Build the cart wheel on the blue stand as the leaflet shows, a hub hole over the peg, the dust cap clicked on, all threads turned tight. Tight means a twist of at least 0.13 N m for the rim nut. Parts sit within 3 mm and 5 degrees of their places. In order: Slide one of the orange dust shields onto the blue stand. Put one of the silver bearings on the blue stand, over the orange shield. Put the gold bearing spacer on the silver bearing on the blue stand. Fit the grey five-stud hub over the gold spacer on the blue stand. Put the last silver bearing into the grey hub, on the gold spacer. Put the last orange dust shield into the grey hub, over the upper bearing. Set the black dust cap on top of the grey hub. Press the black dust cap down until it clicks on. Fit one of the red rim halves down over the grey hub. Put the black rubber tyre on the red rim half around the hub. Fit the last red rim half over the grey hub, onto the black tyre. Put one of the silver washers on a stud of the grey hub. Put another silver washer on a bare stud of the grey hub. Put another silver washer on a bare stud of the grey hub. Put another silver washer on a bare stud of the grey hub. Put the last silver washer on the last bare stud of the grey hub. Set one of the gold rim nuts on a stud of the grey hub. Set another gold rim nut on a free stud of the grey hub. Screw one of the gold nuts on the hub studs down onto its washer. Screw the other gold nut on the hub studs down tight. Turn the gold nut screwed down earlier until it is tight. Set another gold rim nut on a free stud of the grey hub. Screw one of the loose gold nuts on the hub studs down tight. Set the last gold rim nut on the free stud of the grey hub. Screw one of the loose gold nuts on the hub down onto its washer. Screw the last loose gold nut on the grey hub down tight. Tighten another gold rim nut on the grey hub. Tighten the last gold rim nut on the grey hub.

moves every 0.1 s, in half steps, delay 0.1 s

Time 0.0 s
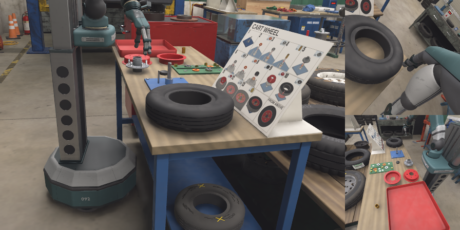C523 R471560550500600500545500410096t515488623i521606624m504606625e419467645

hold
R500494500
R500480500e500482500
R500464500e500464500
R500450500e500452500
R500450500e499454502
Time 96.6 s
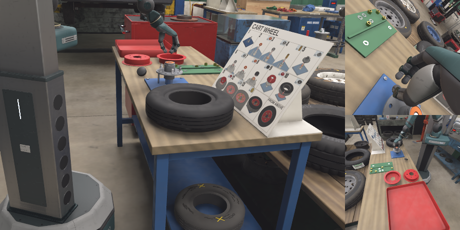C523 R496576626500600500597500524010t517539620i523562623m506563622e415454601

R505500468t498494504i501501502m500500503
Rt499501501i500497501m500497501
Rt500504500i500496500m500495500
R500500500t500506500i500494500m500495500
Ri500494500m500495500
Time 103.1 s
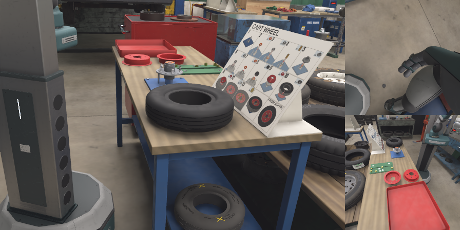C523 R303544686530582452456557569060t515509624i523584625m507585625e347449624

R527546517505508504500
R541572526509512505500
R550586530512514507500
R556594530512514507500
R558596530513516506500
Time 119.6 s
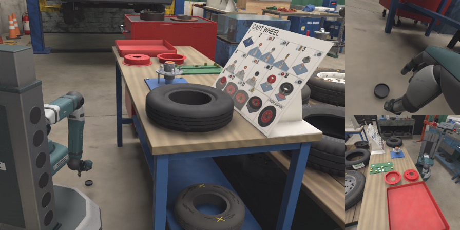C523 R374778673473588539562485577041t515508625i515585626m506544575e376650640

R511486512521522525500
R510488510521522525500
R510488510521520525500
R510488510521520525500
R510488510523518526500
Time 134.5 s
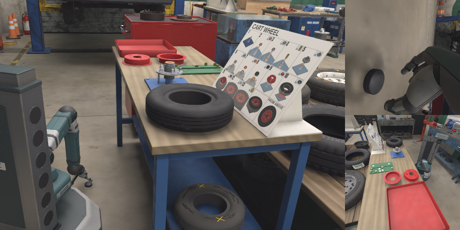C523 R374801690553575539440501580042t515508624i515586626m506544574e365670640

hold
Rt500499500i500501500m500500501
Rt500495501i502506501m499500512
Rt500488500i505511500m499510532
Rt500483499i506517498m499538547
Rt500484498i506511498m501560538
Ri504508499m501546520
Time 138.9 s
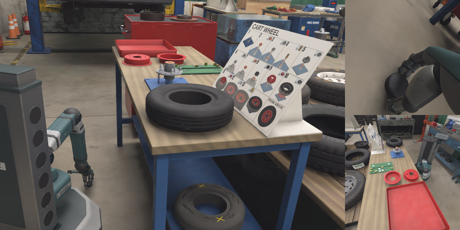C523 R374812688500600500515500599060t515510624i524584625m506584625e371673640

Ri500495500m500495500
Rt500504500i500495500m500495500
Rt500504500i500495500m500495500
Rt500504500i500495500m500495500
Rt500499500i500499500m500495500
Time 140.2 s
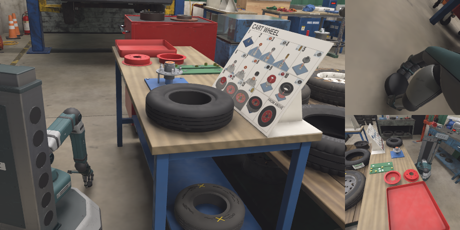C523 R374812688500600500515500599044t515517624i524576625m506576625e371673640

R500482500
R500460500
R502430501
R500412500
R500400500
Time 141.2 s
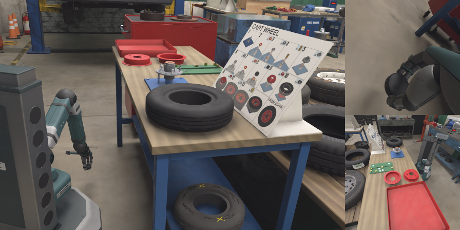C523 R374773688500600500515500599044t515517624i524576625m506576625e369639626

R500426500
R500450500
R500474500
hold
R500500500
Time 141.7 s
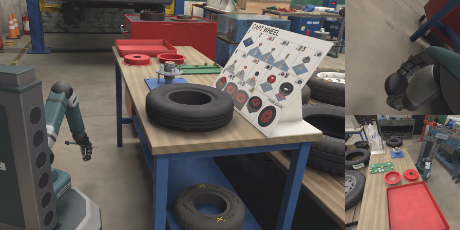C523 R374762687500600500515500599044t515517624i524576625m506576625e368630619

hold
Rt499512499
R500496500
R500488500e500490500
R500480500e500480500
R500472500e500472503
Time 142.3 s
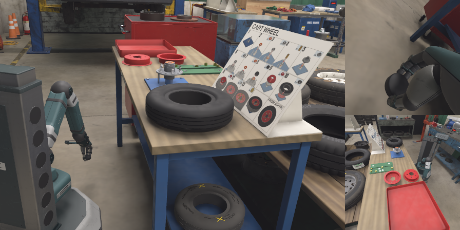C523 R374760688500600500515500599044t514517625i524575625m506576625e368628619

R500466500t502512498i500494499e499466502
R500458500e500458500
R500452500e500454497
R500444500e498448493
R500448500e499450494
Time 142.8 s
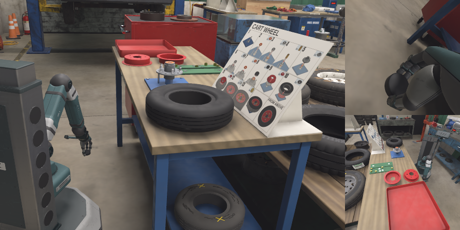C523 R374750688500600500515500599044t514517624i524575625m506576625e368617619

R500454500e498456499
R500458500e500458500
R500456500e500458500
R500460500e500458503
R500456500e500456500
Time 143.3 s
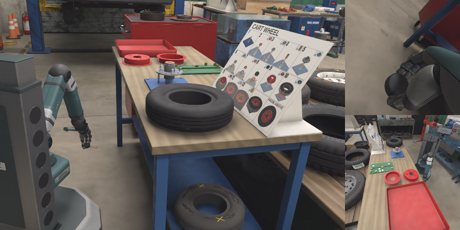C523 R374738688500600500515500599044t514517624i524575625m506576625e368606618

R500456500e500456500
R500456500e500456500
R500458500e500456500
R500456500e500456500
R500454500e500454500
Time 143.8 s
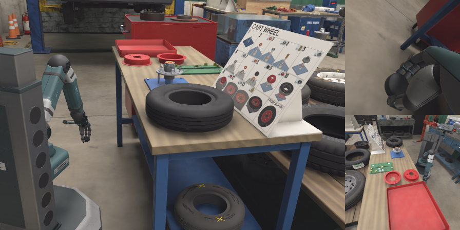C523 R374726688500600500515500599044t514517624i524575625m506576625e368594618

R500456500e500456500
R500458500e500458500
R500460500t503512498e500460500
R500458500e500458500
R500456500e500456500
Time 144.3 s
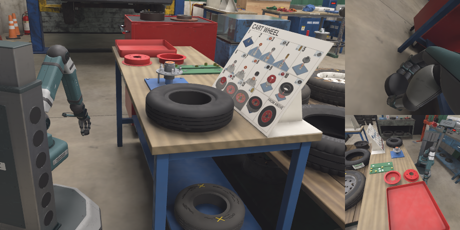C523 R374717687500600500515500599044t515517624i524575625m506576625e368586618

R500456500e500456500
R500456500e500456500
R500458500e500458503
R500454500e500454500
R500456500e500456500
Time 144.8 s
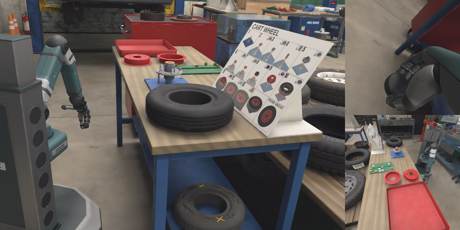C523 R374704687500600500515500599044t516517624i524575625m506576625e368572619

R500456500t500512498e500458500
R500456500e500456500
R500456500e500456500
R500458500e500458500
R500458500e500458500
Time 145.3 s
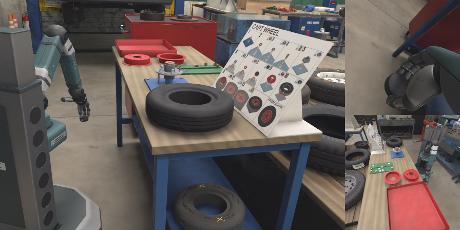C523 R374694688500600500515500599044t516517624i524575625m506576625e368563618

R500458500e500458500
R500458500e500458500
R500464500e500462503
R500470500e502466507
R500478500e502474507
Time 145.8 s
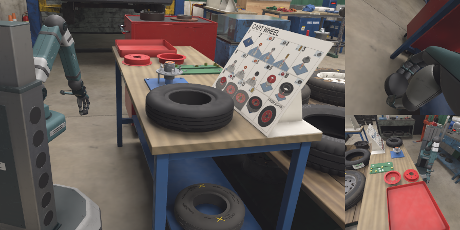C523 R374683688500600500515500599044t515517624i524575625m506576625e368551619

R500486500e500484503
R500494500
hold
hold
hold
hold
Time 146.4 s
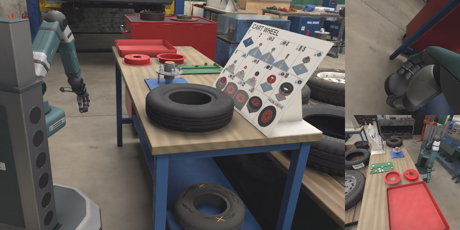C523 R374680688500600500515500599044t515517624i524575625m506576625e368549619

R501494498
R500488500e500488500
R500478500e500478503
R500470500e500470503
R500464500e500464500
R500458500e500458497
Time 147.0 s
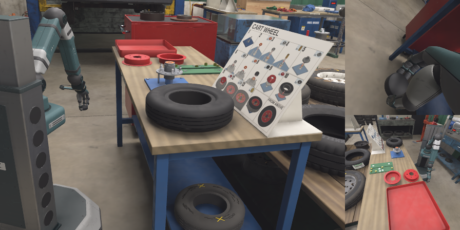C523 R374676688500600500515500599044t515517624i524575625m506576625e368543619

R500450500e499452494
R500446500e499450494
R500448500e498450496
R500454500e500454500
R500454500e500454500
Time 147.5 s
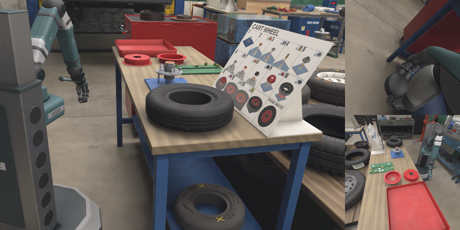C523 R374664688500600500515500599044t515517624i524575625m506576625e368533618

R500454500e500454500
R500454500e500454500
R500454500e500456500
R500456500t499512498e500456500
R500456500e500456500
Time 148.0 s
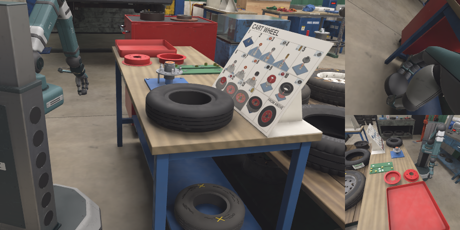C523 R374652688500600500515500599044t515517624i524575625m506576625e368521618

R500458500e500458500
R500458500e500458500
R500458500e500458500
R500454500e500456500
R500456500e500456500
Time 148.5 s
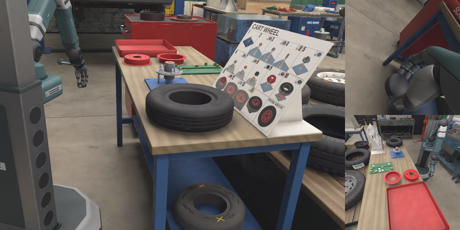C523 R374640688500600500515500599044t514517624i524575625m506576625e368508618

R500458500t502512499e502458501
R500456500e500456500
R500456500e500456500
R501456498e500456500
R500458500e502458501
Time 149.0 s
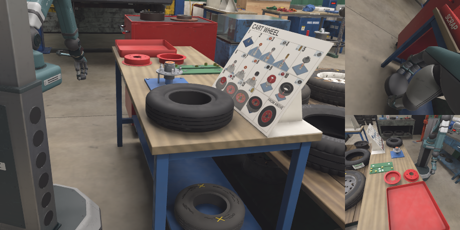C523 R374630688500600500515500599044t515517625i524575625m506576625e368499618

R500456500e500456500
R500456500e500456500
R500456500e500456500
R500456500e500456500
R500454500e500456500
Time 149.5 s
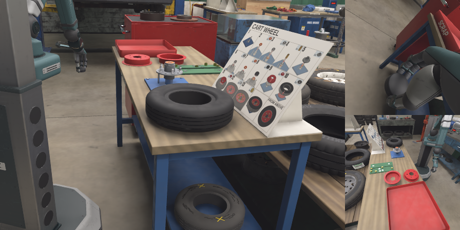C523 R374619688500600500515500599044t515517625i524575625m506576625e368488618

R500454500e500456500
R500456500e500456500
R500458500e500458500
R500458500e500458500
R500460500e500460503
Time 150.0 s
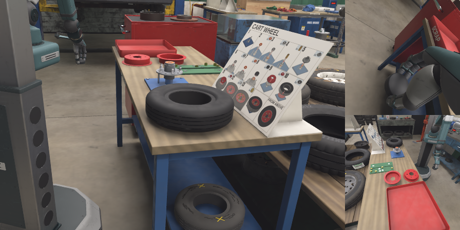C523 R374606688500600500515500599044t515517625i524575625m506576625e368474618

R500464500e501462506
R500472500t502512498e502468507
R500482500e502478504
R501490498e502488501
hold
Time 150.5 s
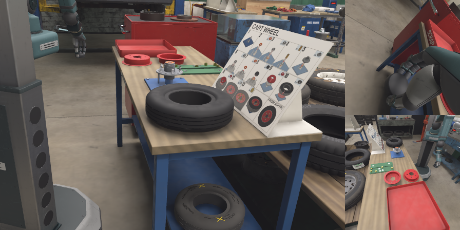C523 R374599688500600500515500599044t515517625i524575625m506576625e368468620

hold
R500498500
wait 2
R524496486500504500500
R550492471500510500500
R574486454500516500500
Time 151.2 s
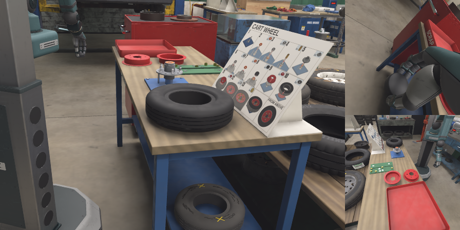C523 R377599686500600500517500599044t515517625i524575625m506576625e370466618

R587480447500520500500
R595476443500524500500
R596474442500524500500
R598472440500524497500
R596472442500524497500
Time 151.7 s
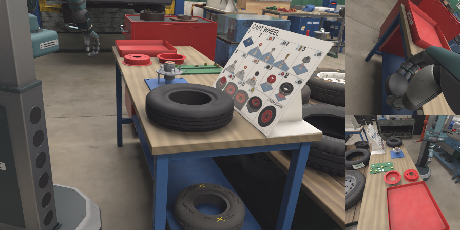C523 R399593672500600500535500594044t515517625i524575625m506576625e380460608

R596470442498524499500
R598468443498526499500
R598468440498526499500
R598470440498526499500
R598470440498524499500
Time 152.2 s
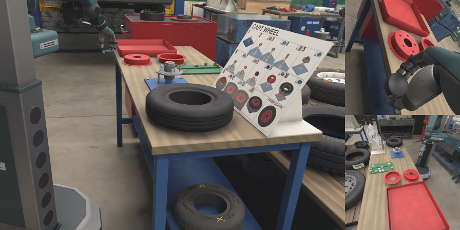C523 R422586658501600500555500584044t515517625i524575625m506576625e387454597

R596470442498524499500
R598470440498524499500
R598472440500524497500
R598476440500524497500
R599478439498524499500
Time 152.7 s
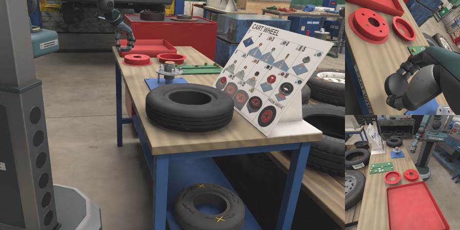C523 R446578643501600499572500570044t515517625i524575625m506576625e393452587

R599480439498524499500
R597484437498522499500
R597488437498522499500
R597492437498522499500
R597498437498520499500
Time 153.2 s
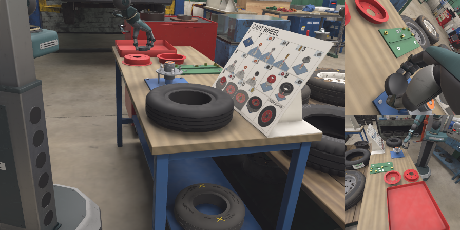C523 R470574628501600499584500554044t515517625i524575625m506576625e401454581

R597504437498520499500
R595510441500518497500
R588516443500516497500
R569516453498512499500
R548514467500508500500
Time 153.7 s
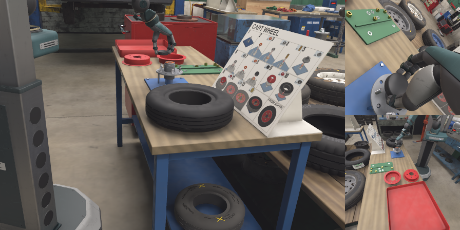C523 R493577614501600498592500540044t515517625i524575625m506576625e412460577

R525508482
hold
hold
hold
R500510497503502497500
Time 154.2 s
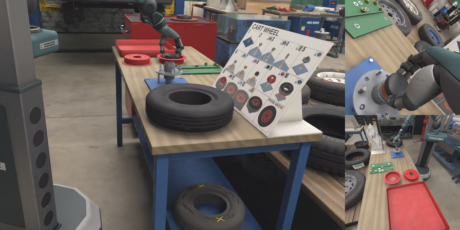C523 R498578610501600498593500537044t515517625i524575625m506576625e414462576

R500520497504504495500
R500522497
R500518500
R500514500
R500512500t500513498i499494500
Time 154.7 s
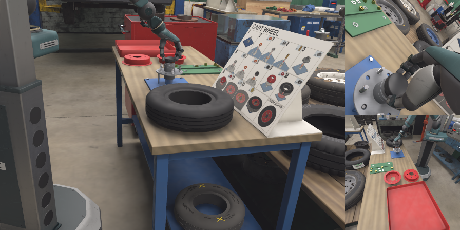C523 R498582610503600499593497536044t515517625i524575625m506576625e416464577

R500510500501500498500
R500508500
R500506500
hold
hold
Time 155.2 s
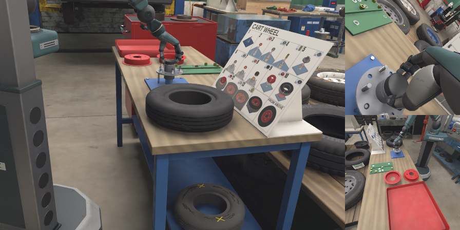C523 R498584610504600500593497536044t515517624i524575626m506576625e417465577

hold
Rt500506499i500497499m500497499
Rt501500500i500499500m500499500
Rt500498500i500502500m500502500
Rt500496500i500505500m500504500
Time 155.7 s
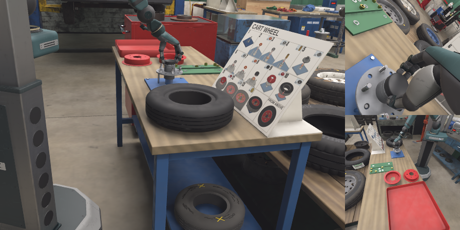C523 R498584610504600500593497536046t515515624i524576626m506577625e417465577

Rt500494500i500508500m500507500
Rt500496500i500506500m500505500
Ri499503500
Ri499500500
R500492500t500501500
R500478500
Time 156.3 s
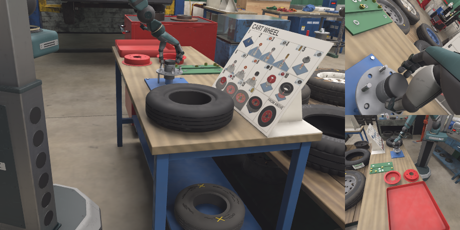C523 R498585610504600500593497536057t515511624i524583626m506583625e417465577

R498468499
R498466499
R500476500
hold
R500498500
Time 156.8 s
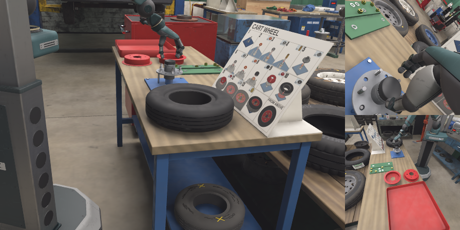C523 R498578610504600500593496536056t515512624i523583626m506583625e414462576

hold
hold
R500502500499500502500t500512500i500489500m500488500
R500506500500502503500
R500506500500502503500t500511500i500488500m500488500
R500506500500502503500t500510500
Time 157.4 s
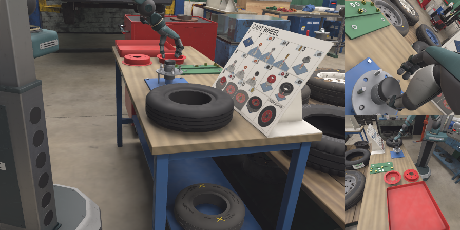C523 R498579610503600500594498535037t515521625i524574626m506573625e414462576

R500506500500502503500t500503500i500493500m500495500
R500506500500502503500t500504500i500494500m500495500
Rt500503499i500496499m500497499
Rt501512497i500494498m500494498
Rt500503499i500498499m500498499
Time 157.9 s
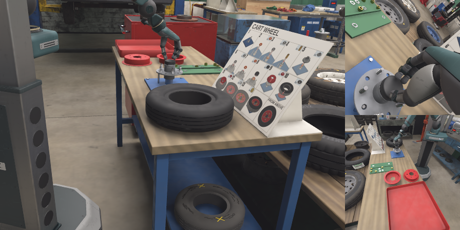C523 R498580610500600500594500534022t515528624i523564625m506565625e415463576

Rt501507498i500496499m500496499
Rt501509498i499495499m500496499
R500508500t500498501i500502501m500501501
R500518500t499493502
R500522500
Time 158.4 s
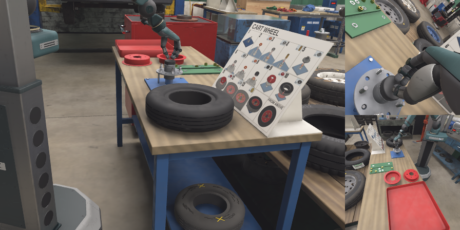C523 R498580610501600500594500534007t516538622i523559624m506561624e415463576

R497526500i501504501m500503501
R498526499t500496501i501503501m500504502
Rt500496501m500505502
Rt500495502i501504501m500506503
hold
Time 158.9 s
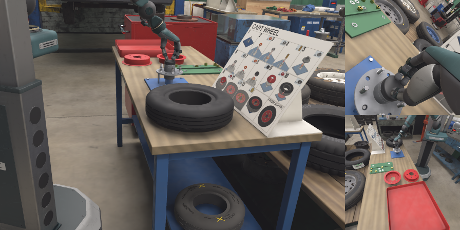C523 R498581610501600500594499534015t515532624i524562625m506562624e416464577

Rt499495502i501504501m500506503
R498518499t499485501i500508500m500515502
R497498500t499481501i499509500m500519502
R497478500t499480500m500518501
R500458500t500495499m500510500
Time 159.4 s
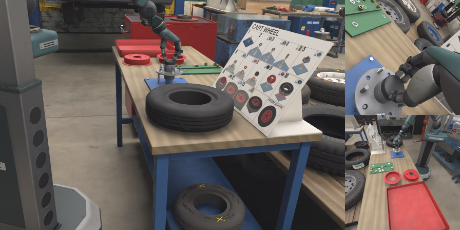C523 R498581610500600500594500534042t515518625i524573626m506577626e415463576

R498458499t501503499m500497499
Rt501506499m500493499
R500494500t500504500i500499500
Rm500496500
hold
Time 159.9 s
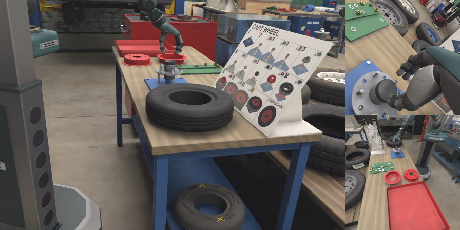C523 R498574610500600500594500534042t515518624i523574626m506576625e412460575

R496502507t500491500i500510499m500509500
R486506527501496498500t500490500i500511500m500511500
R471510551503490497500
R458514574501484496500
R448518589502480494500
